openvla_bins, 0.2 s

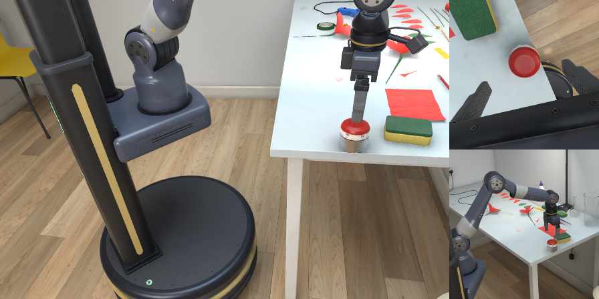R 285 -102 728, 9 79 60, -34 59 -73, 110. Camera 1236, -9 -80 -60

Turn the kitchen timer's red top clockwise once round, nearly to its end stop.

126 115 119 128 128 128 255
